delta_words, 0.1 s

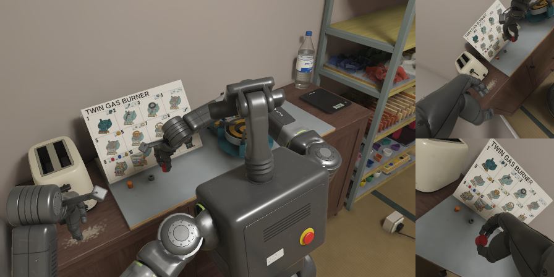R -185 704 826, 0 100 0, -53 0 85, 20, tips 15 28 124, 24 63 125, 6 64 125, -10 43 56, -22 42 51. L -335 589 476, 0 100 0, 29 0 -96, 34, tips 15 -23 124, 23 -71 126, 6 -71 126, -10 -40 66, -22 -39 60. Base. Camera 847, -3 59 81, 100 5 0

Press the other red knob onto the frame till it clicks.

R right 25 up 12 away 49 tipaway 0 close 15t501513497i499493498m500494497r500501500l501499501 L away 1 tipaway 0t500501500r500500500l500500500 B500500500
